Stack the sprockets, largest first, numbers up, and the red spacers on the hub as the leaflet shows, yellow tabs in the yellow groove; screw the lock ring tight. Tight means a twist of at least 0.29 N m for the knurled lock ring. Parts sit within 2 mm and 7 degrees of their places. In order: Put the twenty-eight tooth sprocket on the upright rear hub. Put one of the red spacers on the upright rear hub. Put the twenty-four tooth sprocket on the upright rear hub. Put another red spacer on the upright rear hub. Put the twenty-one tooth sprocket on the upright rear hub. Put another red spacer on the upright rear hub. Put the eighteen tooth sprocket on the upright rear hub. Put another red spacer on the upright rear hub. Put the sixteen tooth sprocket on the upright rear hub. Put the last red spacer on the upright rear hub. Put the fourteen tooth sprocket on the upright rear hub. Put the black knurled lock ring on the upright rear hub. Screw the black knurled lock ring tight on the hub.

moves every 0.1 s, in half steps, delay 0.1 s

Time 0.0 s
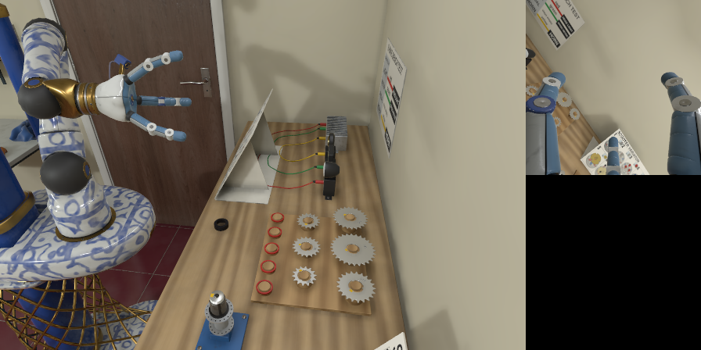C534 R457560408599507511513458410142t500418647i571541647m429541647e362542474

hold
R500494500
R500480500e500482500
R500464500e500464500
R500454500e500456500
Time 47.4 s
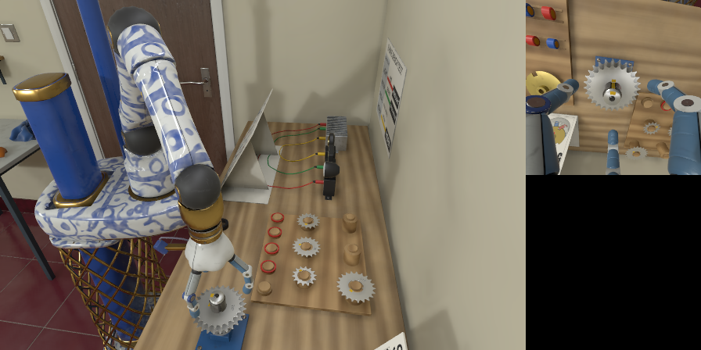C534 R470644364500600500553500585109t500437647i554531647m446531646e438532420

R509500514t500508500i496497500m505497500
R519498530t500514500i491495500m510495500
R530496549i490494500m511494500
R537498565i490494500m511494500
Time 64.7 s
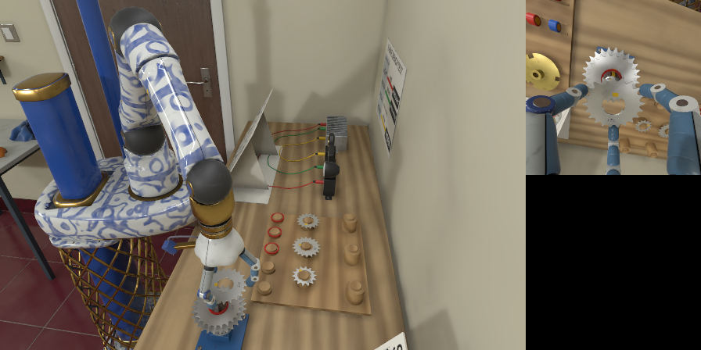C534 R471645364500600501547500588083t500451646i543525646m457525646e438533419

R491520499500514500500
R498512501m509496499
R500504500501502502500
hold
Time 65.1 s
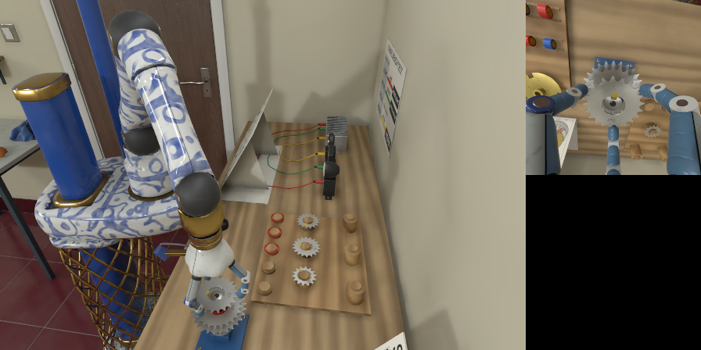C534 R470648364500600501553499585083t500451646i543525646m457525646e439533418

hold
R503500501497500499500
R504502499
R502502499
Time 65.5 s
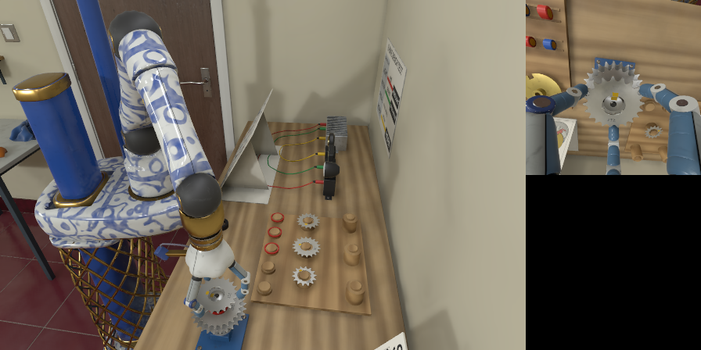C534 R470648364500600500553500585083t500451646i543525646m457525646e439533418

R500504500
R500504500
R500506500
R500506500
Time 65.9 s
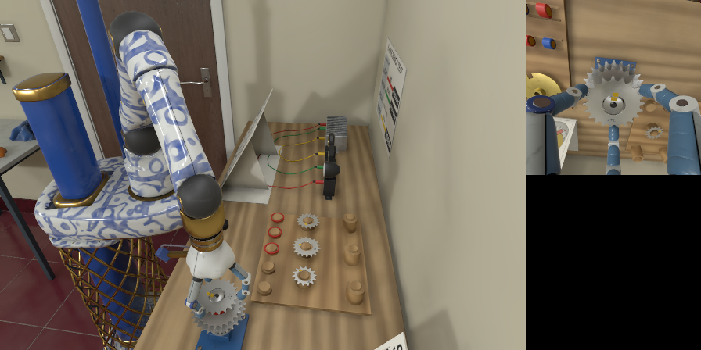C534 R470649364500600500553500585083t500451646i543525646m457525646e439534417

R500506500
R500504500
hold
hold
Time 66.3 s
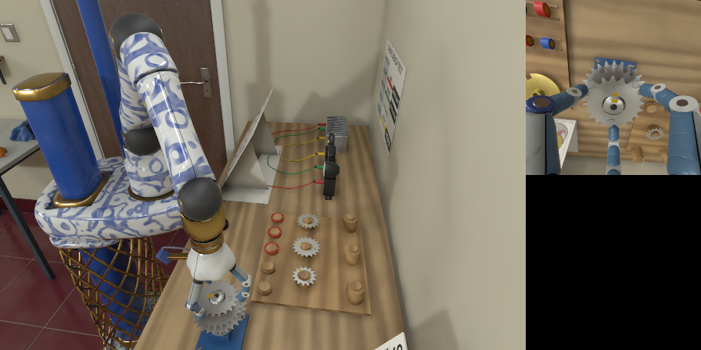C534 R470650364500600500553500585083t500451646i543525646m457525646e439534417

R500500500
R500502500
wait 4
R498500501
R498502501
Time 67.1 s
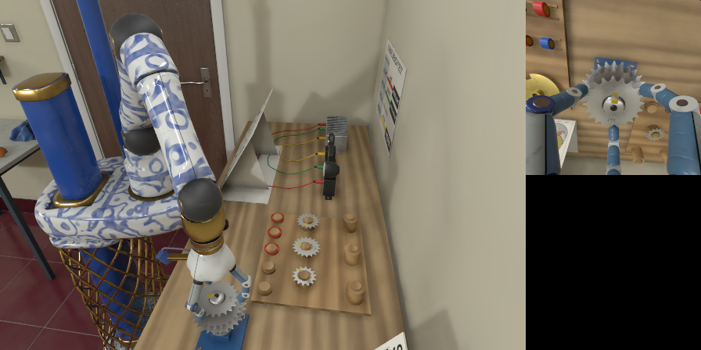C534 R470651364500600500553500585083t500451646i543525646m457526646e439534417

hold
hold
R500502500
hold
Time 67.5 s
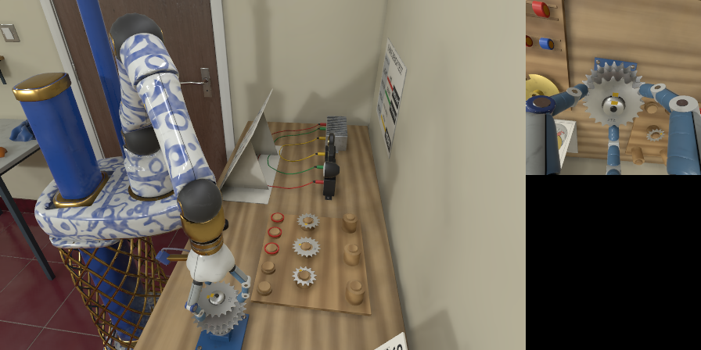C534 R470651364500600500553500585083t500451646i543525646m457526646e439534417

hold
R500502500
R500504500
R500506500
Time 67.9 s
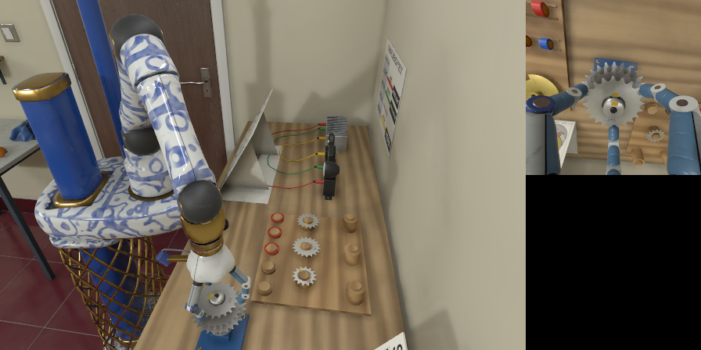C534 R470652364500600500553500585083t500451646i543525646m457526646e440535416

R500508500
R500510500
R500510500
R500510500
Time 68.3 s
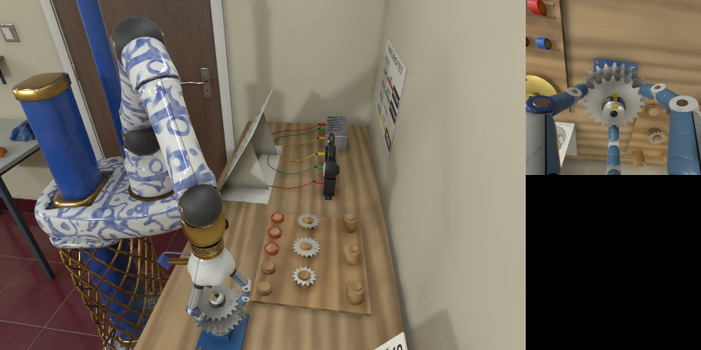C534 R470654364500600500553500585083t500451646i543525646m457526646e440536415

R500508500
R500506500
hold
hold
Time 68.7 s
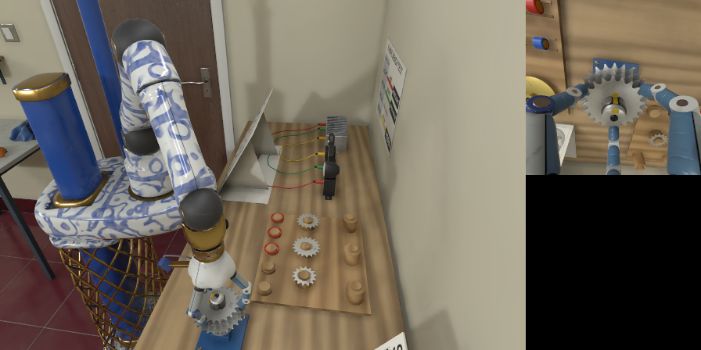C534 R470656363500600500553500585083t500451646i543525646m457526646e441536414

hold
Rt500503500i496498500m504498500
Rt500501500i500500501m500500501
Rt500499500i501500500m499500500
Rt500498500i501501500m499501500
Rt500497500i502501500m499501500
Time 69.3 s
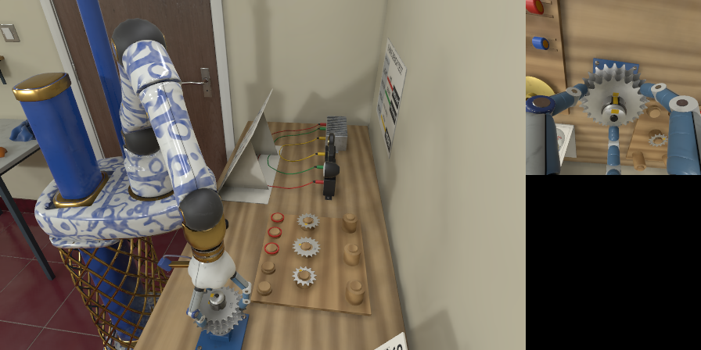C534 R470655363500600500553500585086t500450646i545526647m456526647e441536414

Rt500497500i502501500m498502500
Rt500495500i504502500m496502500
hold
Rt500497500m497501500
hold
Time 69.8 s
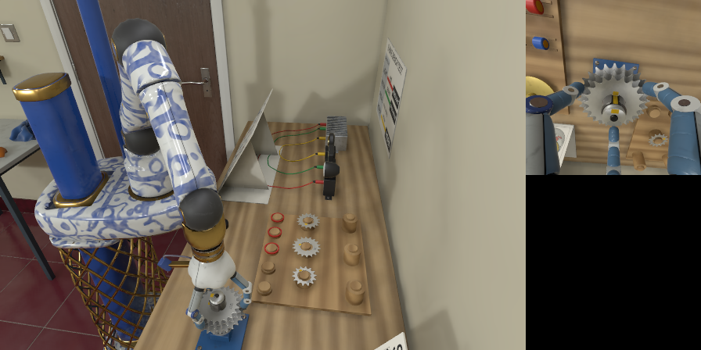C534 R470655363500600500553500585096t500444646i548528647m452528647e441536414

Rm499500500
hold
R500496500
R500490500
R501478502
R501466502
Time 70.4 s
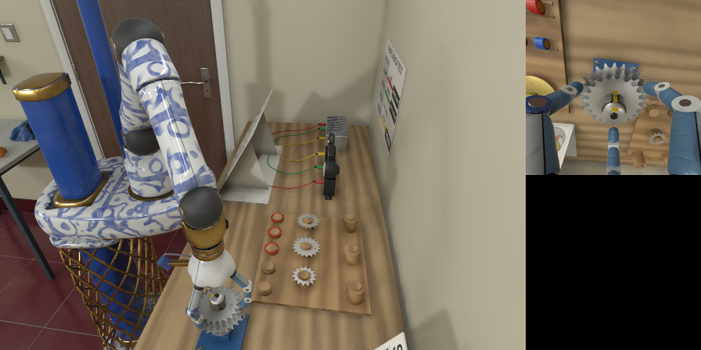C534 R470652364500600500553500585097t500444646i548528647m451528647e440535416

R498458501
R500458500
R500468500
hold
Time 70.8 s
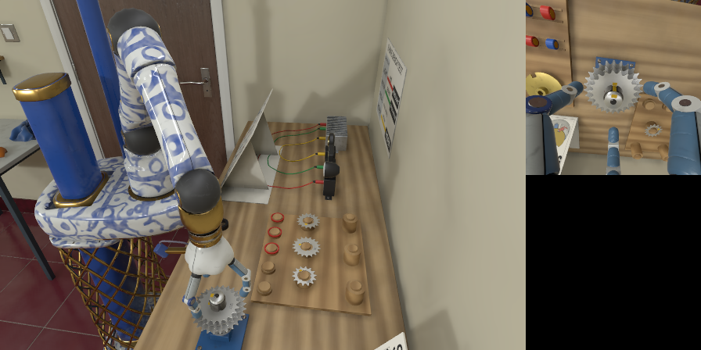C534 R470645364500600500553500585097t500444646i548528647m451528647e438532419

hold
hold
R507498514500502500500t500506500i495497500m504497500
R515498533500504500500t500511500i491494500m509494500
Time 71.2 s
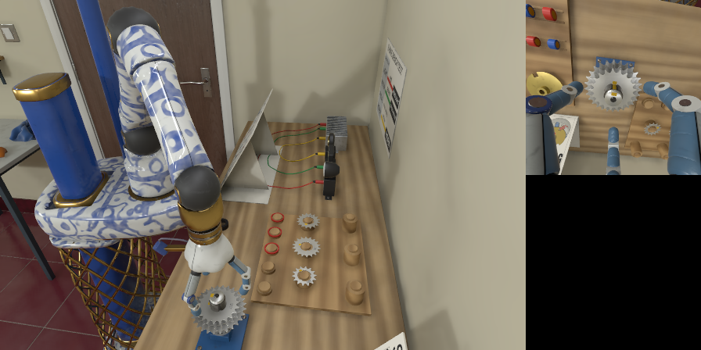C534 R471645366500600500554500584091t500447647i546527647m453527647e438532420

R525496555500504500500t500511500i490494500m510494500
R533496571500504500500t500510500i490494500m510494500
R539500584500506500500t500511500i489494500m511494500
R544506591502506499500t500501500i498499500m502499500
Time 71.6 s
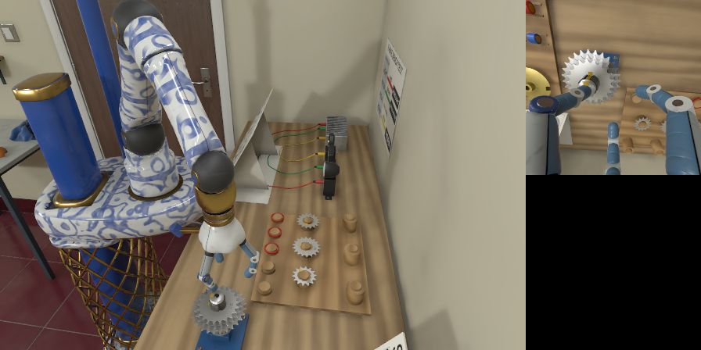C534 R478644382500600499557501582063t500461647i534519647m466520647e439528428

R544518593502506499500t500507499i490495498m510495498
R544528591503506501500t500502500i498499500m503499500
R543536589503506501500t500505500i497498500m504498500
R543540587502504499500t500505499i494497499m506496499
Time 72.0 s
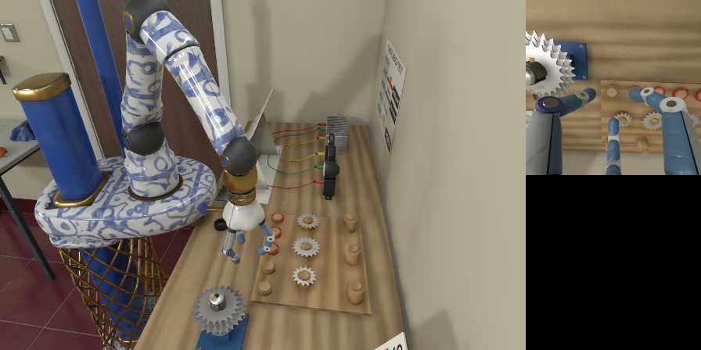C534 R488651401499600500561500580054t500464646i530517646m470518647e443528434

R541540588500504500500t500513496i483490494m517490494
R540542586500506500500t500501500i498499500m502498500
R539550582502506499500i506503502m494503502
R534558573502506499500
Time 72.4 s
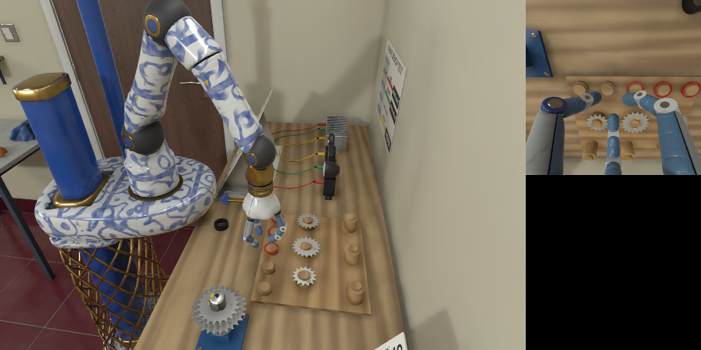C534 R496661419499600500564501577046t500468646i526515646m474515646e453531438

R525562553502506499500
R515558533499506498500
R507542514499504498500
R503524508
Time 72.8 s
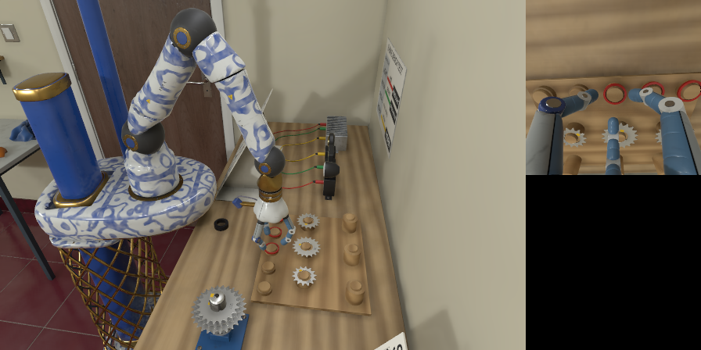C534 R499672425499600500566501575051t500467646i529517647m471517647e463537439

R501510502
hold
hold
hold
R500508500
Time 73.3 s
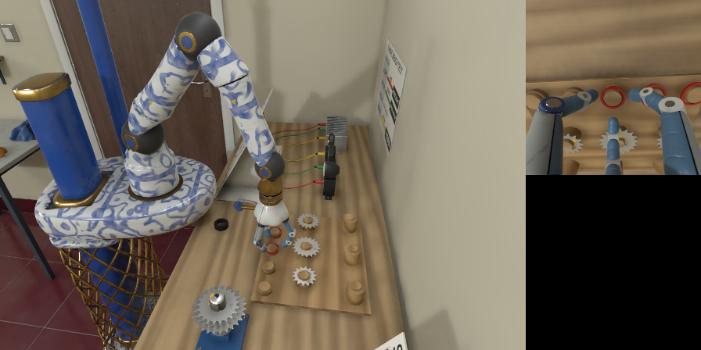C534 R499673426500600500566500575051t500467646i529517647m471517647e464538439

R497516499
R497518499
R499516498500502500500
R500514500
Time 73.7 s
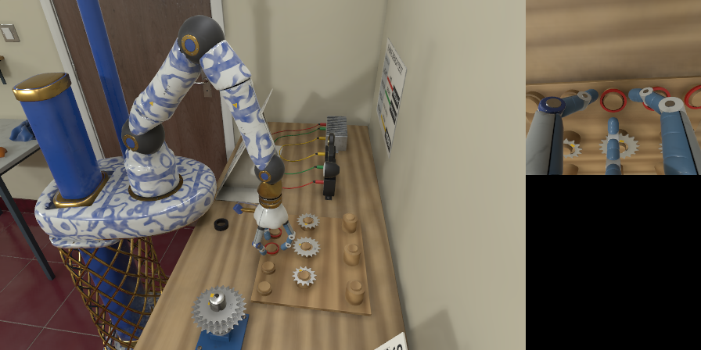C534 R499676426500600500566500575051t500467646i529517647m471517647e466540438

R500510500
hold
hold
hold
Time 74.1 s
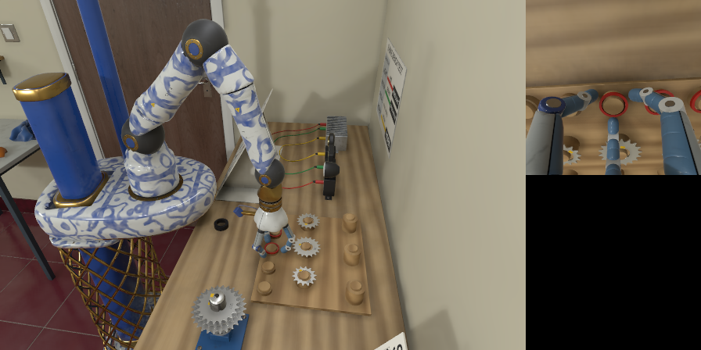C534 R499678425500600500567500574051t500467646i529517647m471517647e467541437

hold
R502502499
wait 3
R499498503
hold
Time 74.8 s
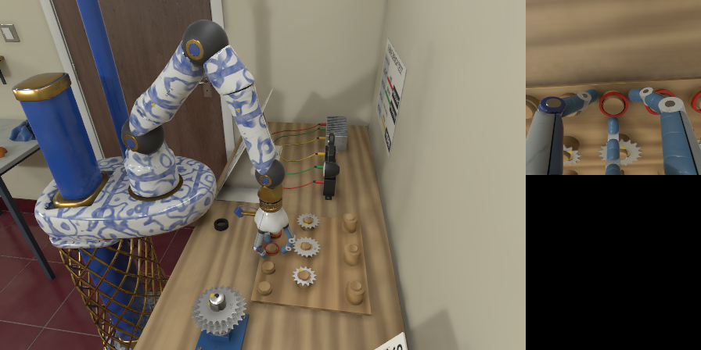C534 R499678426500600500567500574051t500467646i529517647m471517647e467541437

R498498501
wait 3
Rt500504501i496498500m505498500
hold
Rt500505500i496497500m505497500
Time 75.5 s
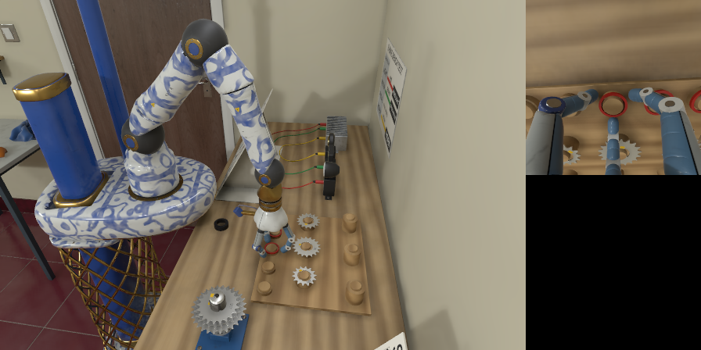C534 R499678426500600500567500574045t500469647i527516647m474515647e467541437

Rt500505500i496497500m504497500
Rt500505498i495497498m505497498
Rt500511496i487493494m513492494
Rt500516493i481489490m519489490
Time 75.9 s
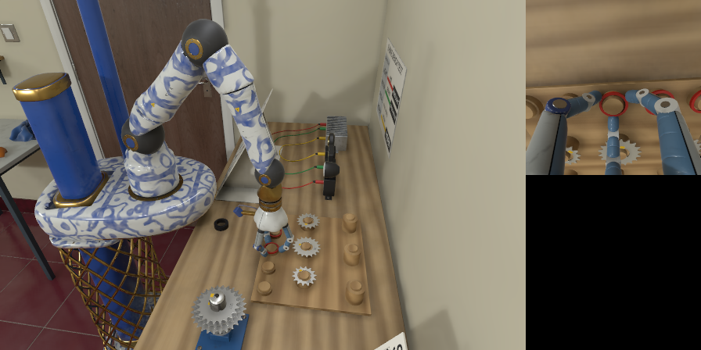C534 R499678426500600500567500574038t500473646i524514646m477513646e467541437

Rt500514495i483490493m517490492
R500498500i483490493m517490492
R500496500t500515494i482490492m518490491
R500490500
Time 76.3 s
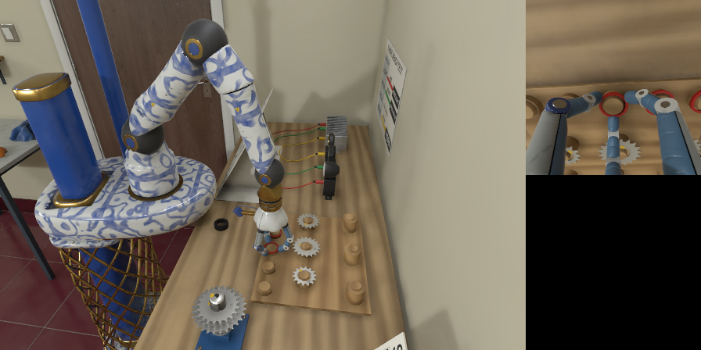C534 R499678426500600500567500574037t500474646i524513646m477513646e467541437

R500484500
R500474500500498500500t500514494i483490492m517490492
R500466500
R498450494500496500500
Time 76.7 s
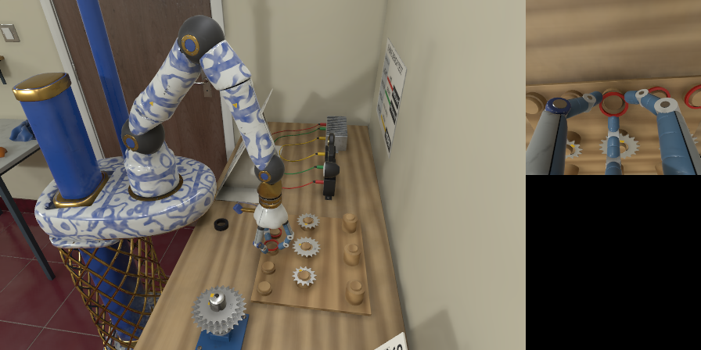C534 R499672426500600500566500575037t500474646i524513646m478513646e463537439

R493434486
R485428467500496500500
R472434444500494500500
R466446427503494501500
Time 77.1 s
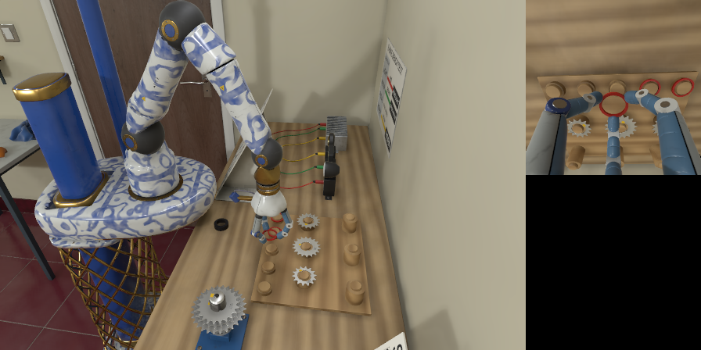C534 R496660421500600500564500577037t500474646i524513646m478513646e451530439

R461458418503496501500
R460464414500496500500
R460466414498494501500
R460466414498494501500
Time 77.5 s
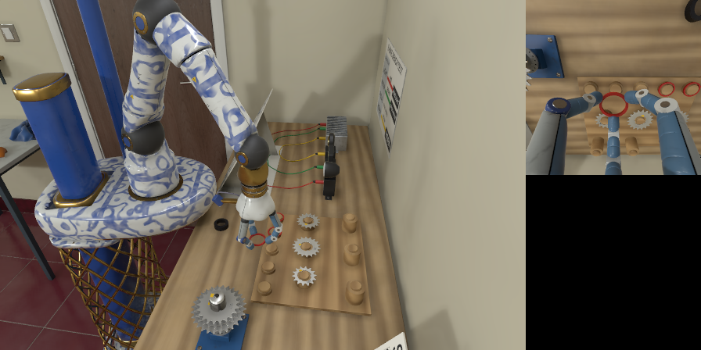C534 R488650403501600501561499579037t500474646i524513646m478513646e443527434

R460466414501496502500
R460470414501496502500
R459476412498494501500e490506478
R459484411498494501500
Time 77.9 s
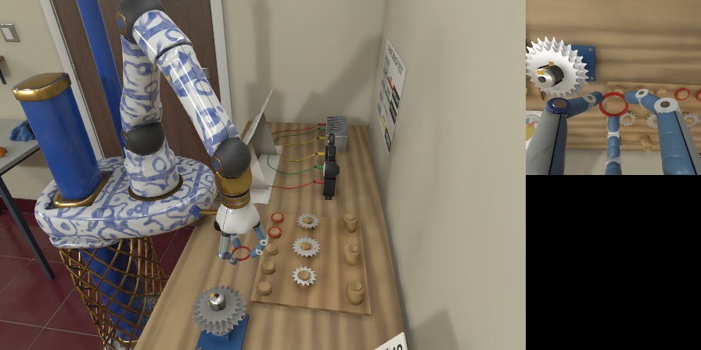C534 R480644384500600501558499582037t500474646i524513646m478513646e438528429

R459492411498496501500
R463506422498496501500i482491492m517489492
R472522444500496500500
R485528467500496500500
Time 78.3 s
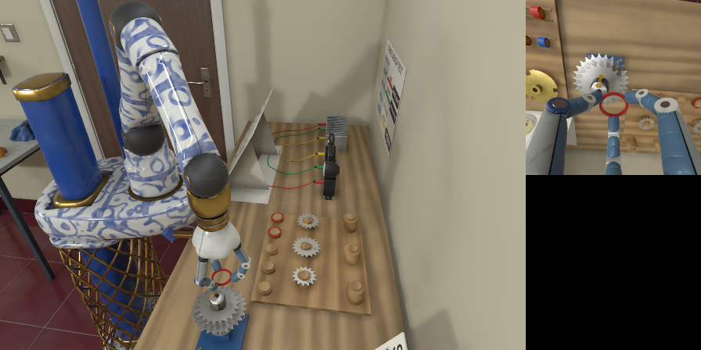C534 R471643367500600501555499584037t500474646i523514646m478513646e438532420

R495524485498496501500
R499516498
hold
hold
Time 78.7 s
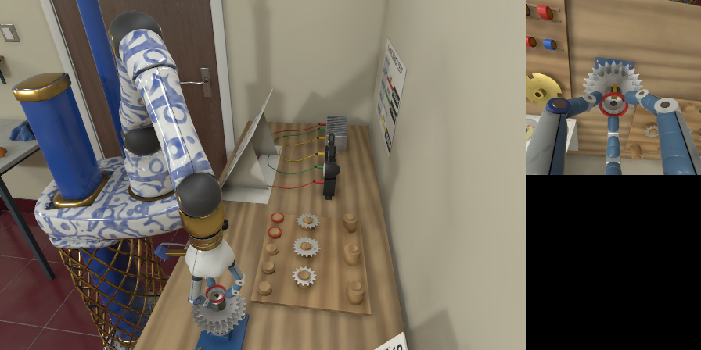C534 R470648364500600501553500585037t500474646i523514646m477513646e439534418

hold
R500502500
R501506497
R501508497
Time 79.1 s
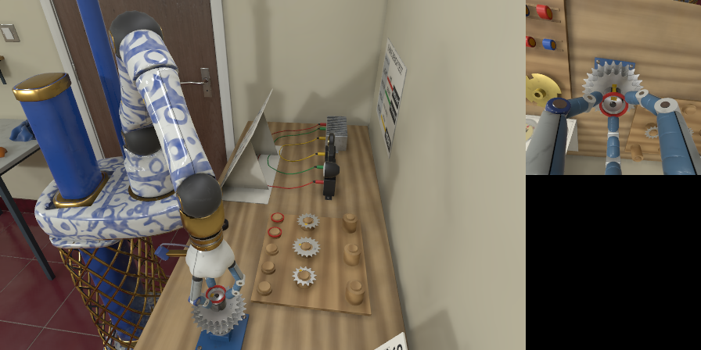C534 R470649364500600501553500585037t500474646i523514646m477513646e439534418

R500510500
R499514503
R500514500
R500514500i483489492m518491492
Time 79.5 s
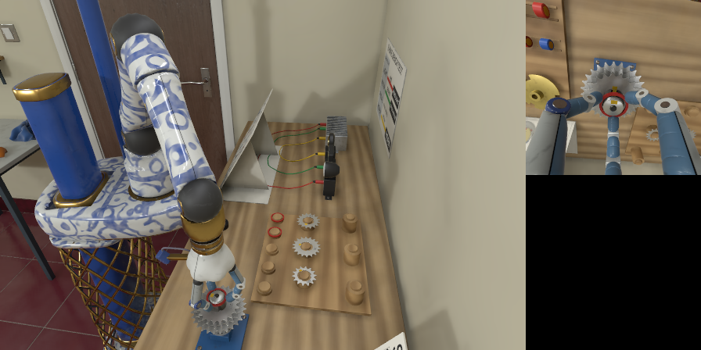C534 R470652364500600501553500585037t500474646i523514646m477513646e440535416

R500512500
R500510500
R500508500
hold
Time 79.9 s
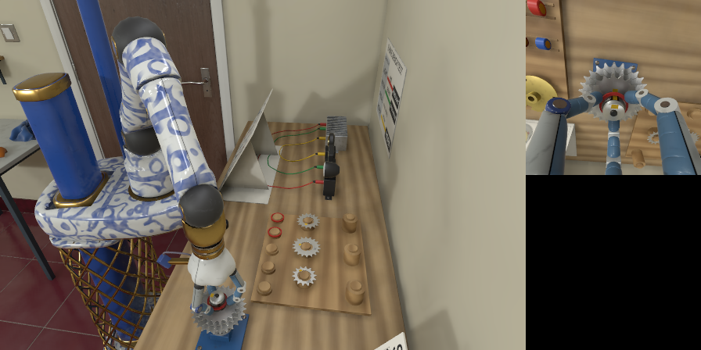C534 R470654364500600501553500585037t500474646i524513646m478514646e440536415

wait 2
Rt500507498i491495497m509494497
Rt500501500i499500500m501500500
Rt500499500i501500500m499500500
Rt500499500i501500500m499501500
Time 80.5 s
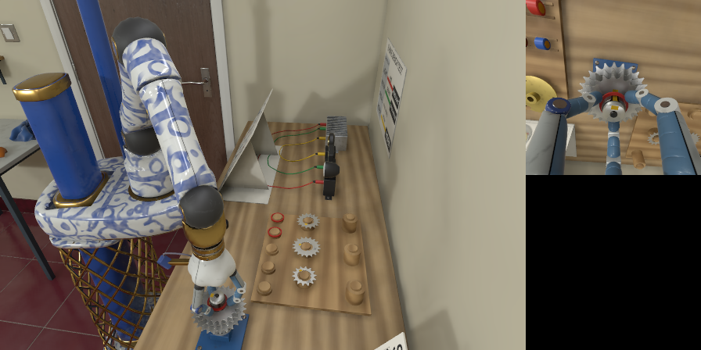C534 R470654364500600501553500585040t500473646i525514646m476515646e441536415

Rt500498499i501501499m499501499
Rt500497500i502501500m498501500
Rt500491500i508505500m492504500
Rt500486500i512507500m487507500
